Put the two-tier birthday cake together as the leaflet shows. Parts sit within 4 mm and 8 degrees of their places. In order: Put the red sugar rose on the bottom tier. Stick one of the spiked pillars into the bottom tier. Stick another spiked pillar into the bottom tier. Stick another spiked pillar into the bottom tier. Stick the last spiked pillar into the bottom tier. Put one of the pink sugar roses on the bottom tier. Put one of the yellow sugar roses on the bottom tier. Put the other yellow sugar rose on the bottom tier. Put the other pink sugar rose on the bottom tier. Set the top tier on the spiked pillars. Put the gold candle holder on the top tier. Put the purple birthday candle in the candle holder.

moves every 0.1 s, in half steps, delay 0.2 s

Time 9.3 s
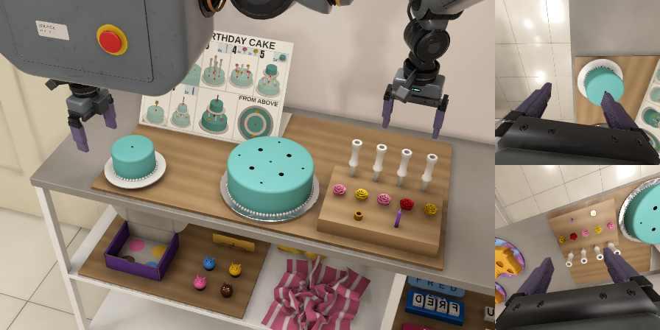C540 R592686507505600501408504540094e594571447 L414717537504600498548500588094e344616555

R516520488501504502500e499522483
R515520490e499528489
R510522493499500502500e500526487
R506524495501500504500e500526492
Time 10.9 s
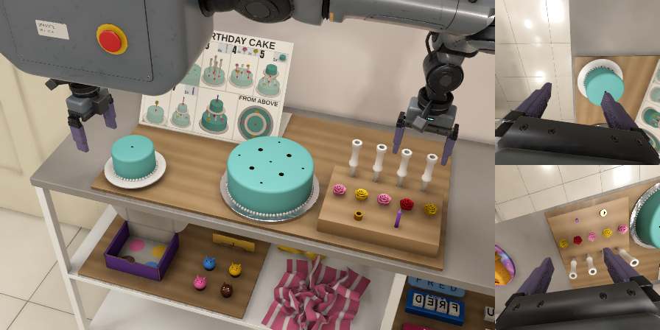C540 R600702505499600501407499536094e595590445 L414717537504600498548500588094e344616555

R503506505498496499500
R504504507501496498500
R504502507
R503500503500498500500
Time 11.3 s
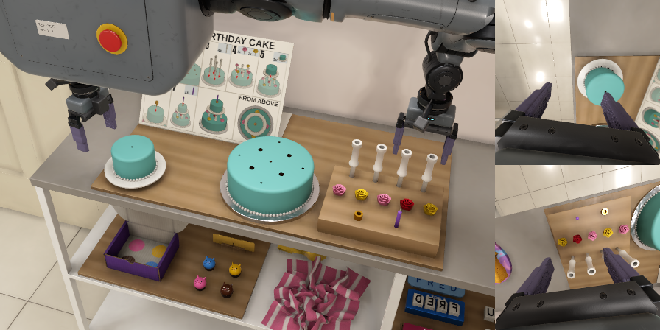C540 R601704507499600500405499532094e595591448 L414717537504600498548500588094e344616555

R501500502e503496505
Re502494507
hold
hold
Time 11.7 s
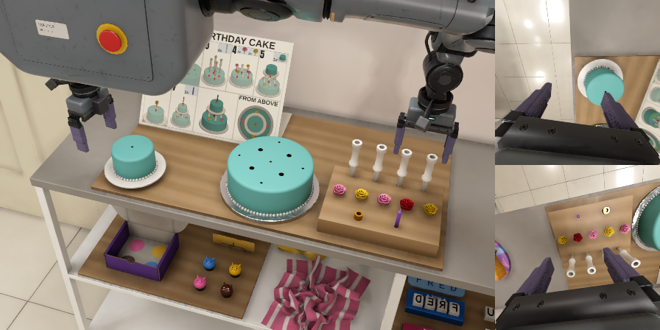C540 R601705508500600500405500530094e595591449 L414717537504600498548500588094e344616555

hold
R501518498500500500460
R499542498500500500460
R497566497500500500460
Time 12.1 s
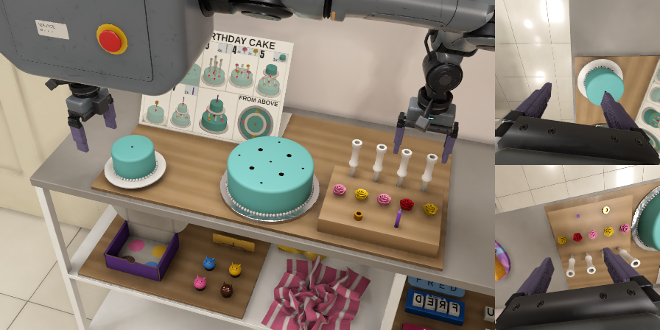C540 R601705508500600500405500530094e595591449 L414717537504600498548500588094e344616555

R499580496
R500586494
R497586495501500498461
R499568498
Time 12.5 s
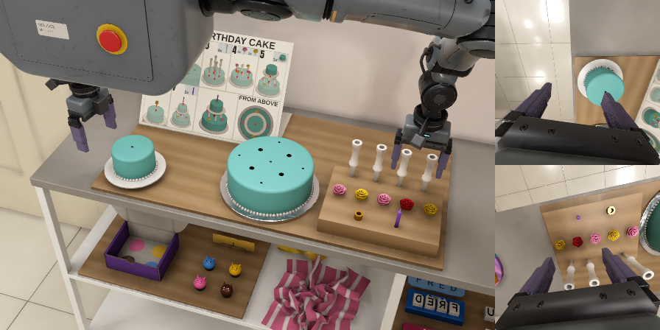C540 R601715508500600500405500530089e595597454 L414717537504600498548500588094e344616555

R499548498
R502524499500500500500
hold
hold
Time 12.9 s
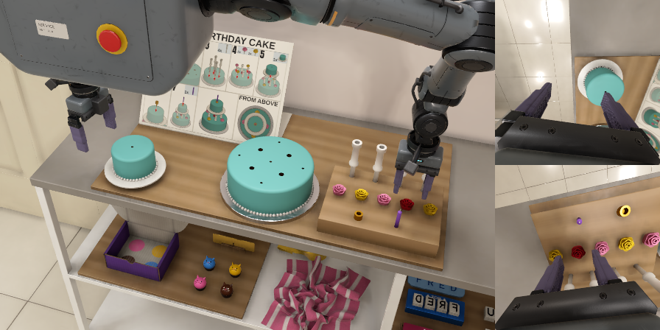C540 R601733507500600500405500530049e593606460 L414717537504600498548500588094e344616555

hold
hold
hold
R500514500
R499530502
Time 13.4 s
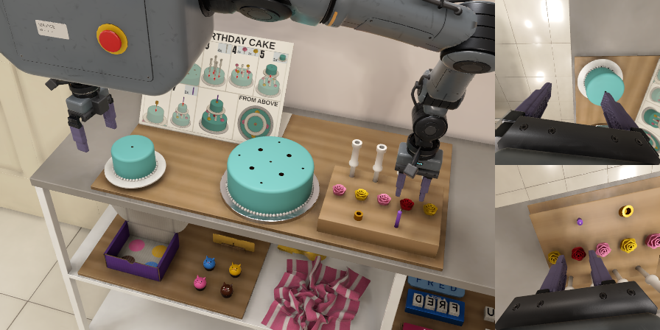C540 R601734507500600500405500530043e593606461 L414717537504600498548500588094e344616555

R498540501
R498542499
R500534500
R500524500
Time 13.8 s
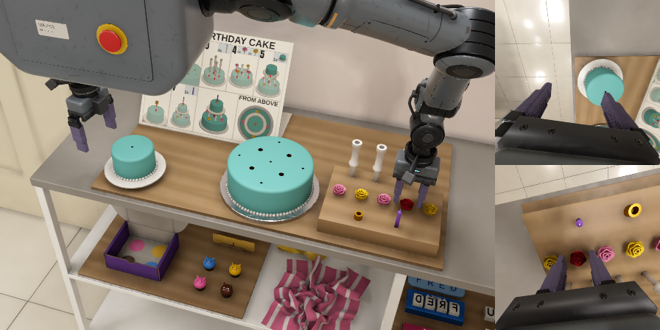C540 R601741507500600500405500530043e592610463 L414717537504600498548500588094e344616555

hold
R500502500
R501500498500500500484
hold
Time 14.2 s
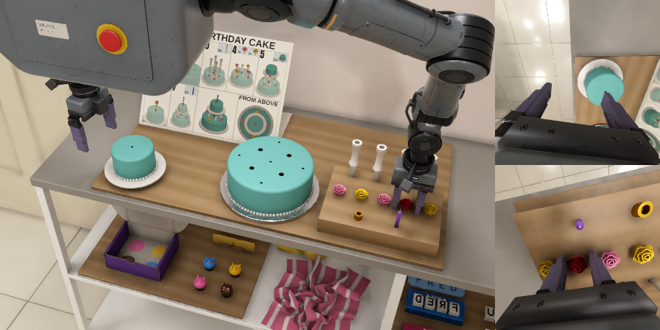C540 R601745507500600500405500530043e590614466 L414717537504600498548500588094e344616555

hold
hold
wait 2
R500496500
R500476500
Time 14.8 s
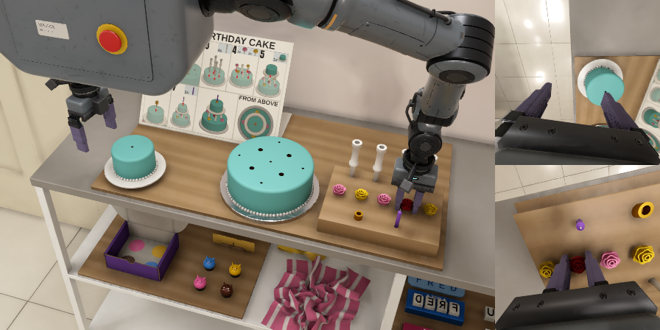C540 R601745507500600500405500530030e590614466 L414717537504600498548500588094e344616555

R499454502
R497444503
R484444506
R454448516e510468488
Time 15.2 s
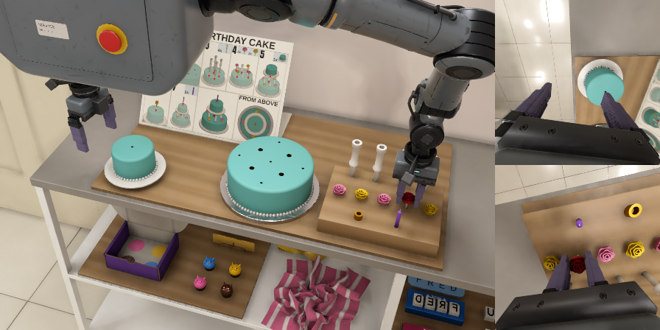C540 R600738507500600500405500530030e591610463 L414717537504600498548500588094e344616555

R428456527e506478500
R409466534
R403474534
R400478537
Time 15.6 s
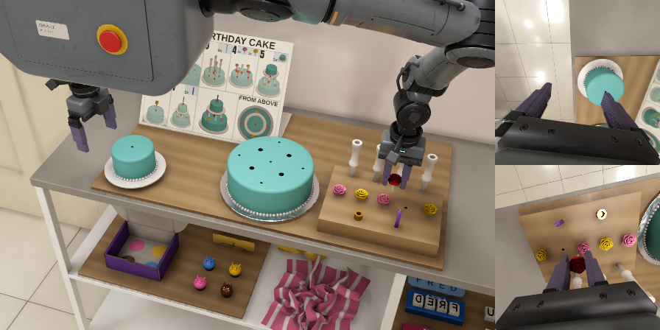C540 R589727511500600500405500530030e594604460 L414717537504600498548500588094e344617555

R400482537
R398486537
R398490537e486526554
R398492537
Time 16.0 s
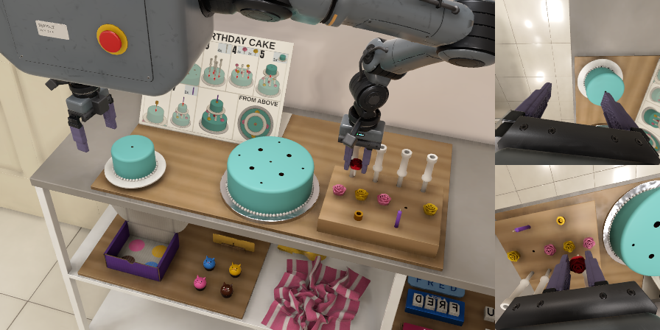C540 R566723519500600500405500530030e593606465 L414717537504600498548500588094e344617555

R398494537
R398496537
R398498537
R402502536e456538573
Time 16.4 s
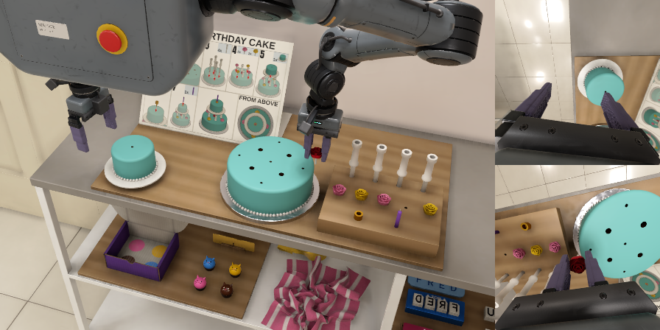C540 R546721526500600500405500530030e588614478 L414717537504600498548500588094e344616555

R409508532e455532570
R434514525
R463518512
R486512504
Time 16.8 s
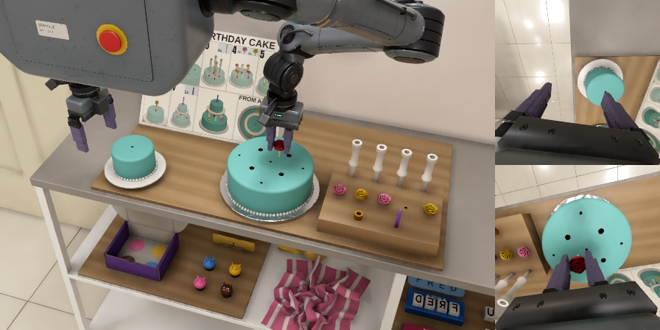C540 R522722534500600500404500530030e579622494 L414717537504600498548500588094e344617555

hold
R500502500
hold
R500500500
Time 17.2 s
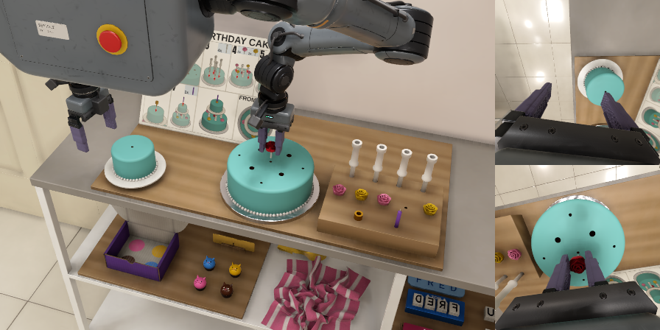C540 R519724535500600500405500530030e575625497 L414717537504600498548500588094e344617555

hold
R502498501
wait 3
R500510500
R500522500
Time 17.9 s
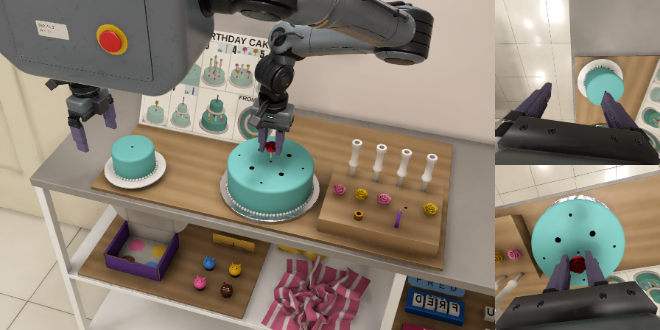C540 R519724535500600500405500530030e575625497 L414717537504600498548500588094e344617555

R498530499
R500532500
R500530500
R500524500
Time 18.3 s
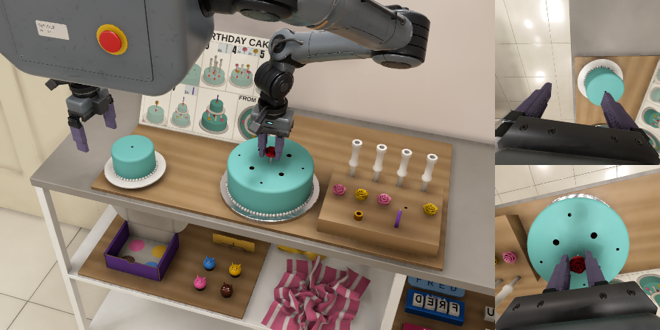C540 R519729535500600500405500530030e574627497 L414717537504600498548500588094e344617555

R500512500
hold
hold
hold
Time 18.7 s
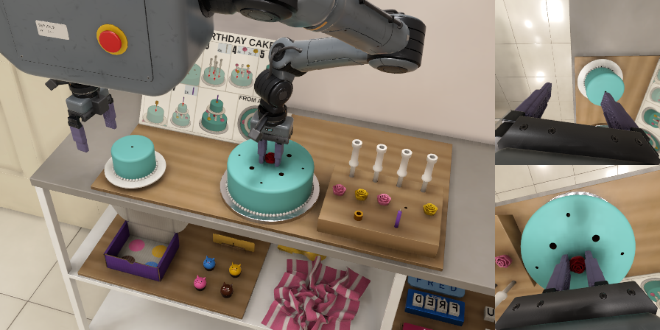C540 R519733535500600500405500530030e573629497 L414717537504600498548500588094e344617555

hold
hold
R498502499
hold
hold
hold
R500500500500500500513
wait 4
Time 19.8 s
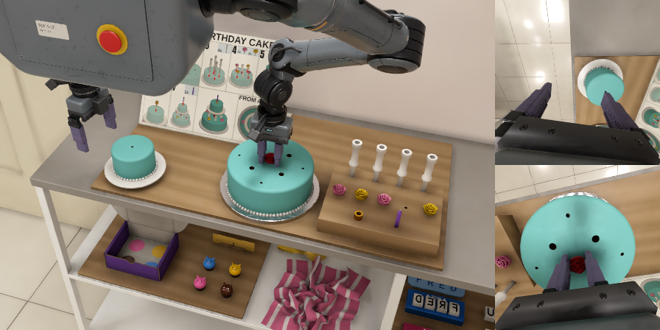C540 R519734535500600500405500530030e572629497 L414717537504600498548500588094e344617555

hold
R501486498500500500495
R501462498
R512440501
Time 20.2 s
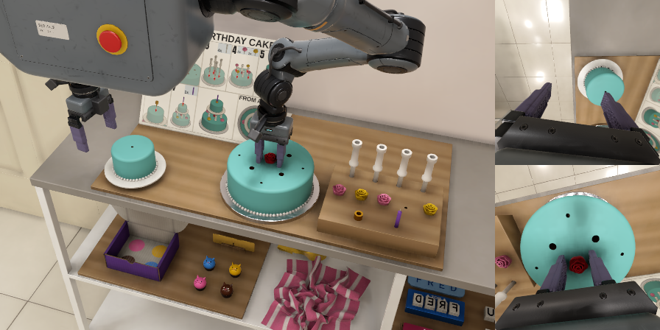C540 R519734535500600500405500530043e572629497 L414717537504600498548500588094e344617555

R532426503e534456491
R560428503e542446479
R583442501e545448461
R596458501e543452452
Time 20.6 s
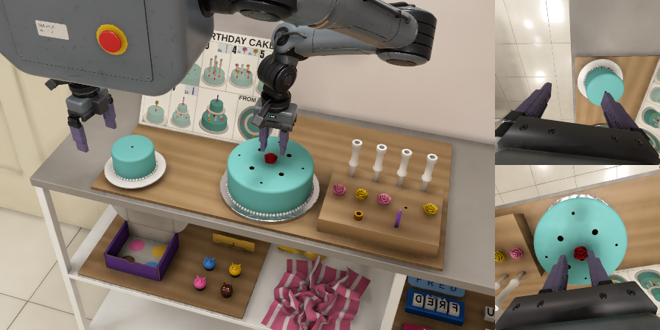C540 R522721535500600500405500530038e577623495 L413717537504600498548500588094e344617555

R603470503e537456450
R607480504e531462451
R608488502e523468457
R604498501e517474463
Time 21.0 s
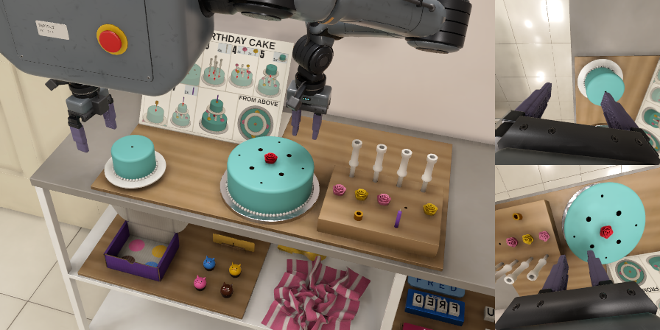C540 R543711536500600500405500530038e587612485 L414717537504600498548500588094e344616555

R599508502
R577516502
R546524501
R518522501
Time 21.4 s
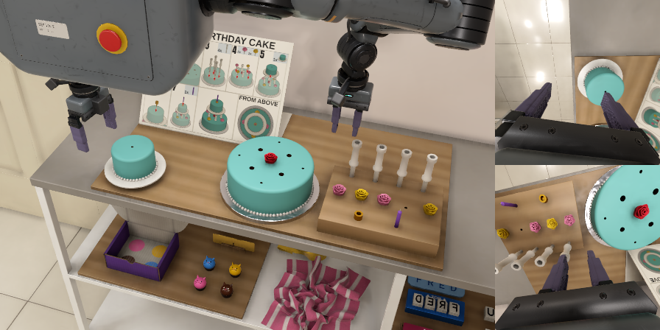C540 R563710537500600500405500530038e591606477 L414717537504600498548500588094e344616555

hold
hold
hold
hold
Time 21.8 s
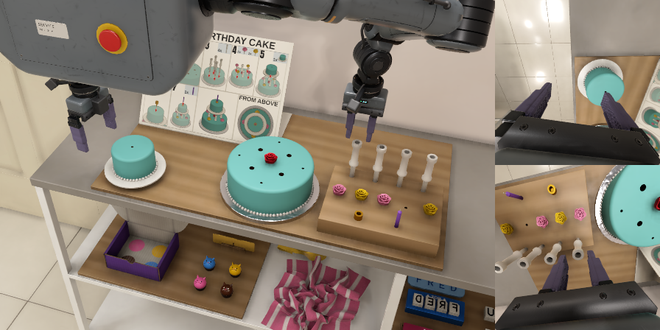C540 R572714537500600500405500530038e591607477 L414717537504600498548500588094e344616555

R499522502
R499544502
R498546499
R500534500
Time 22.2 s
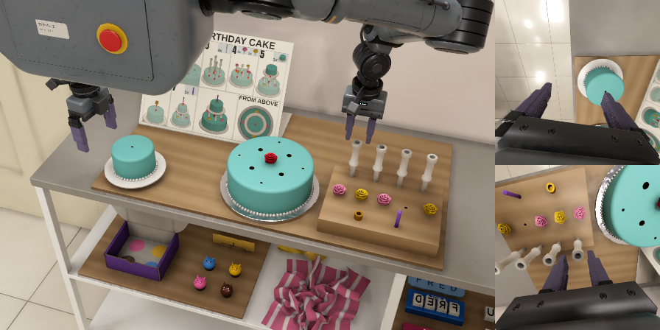C540 R572718537500600500405500530038e590608477 L414717537504600498548500588094e344616555

R500518500
R500506500
hold
R500500500500500500481
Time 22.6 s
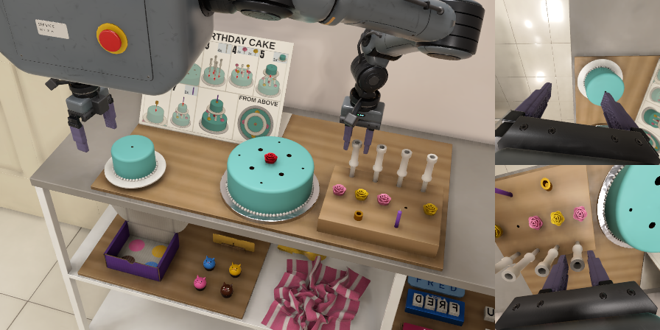C540 R572724537500600500405500530038e589612479 L414717537504600498548500588094e344616555

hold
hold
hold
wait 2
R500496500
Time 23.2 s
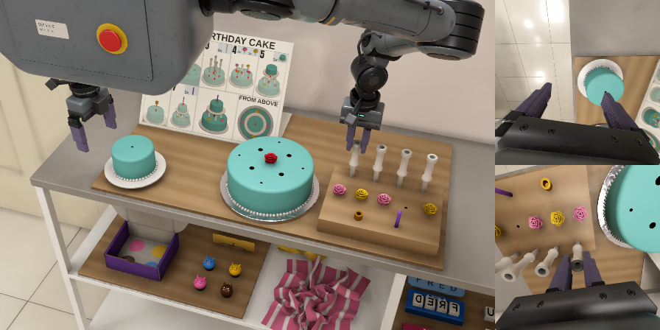C540 R572724537500600500405500530023e589612479 L414717537504600498548500588094e344616555

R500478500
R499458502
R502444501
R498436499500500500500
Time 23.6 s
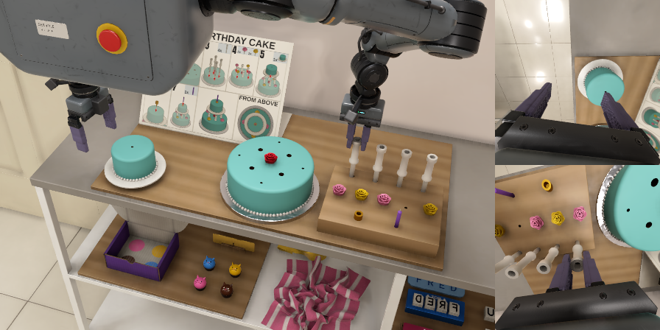C540 R572720537500600500405500530024e589611479 L414717537504600498548500588094e344616555

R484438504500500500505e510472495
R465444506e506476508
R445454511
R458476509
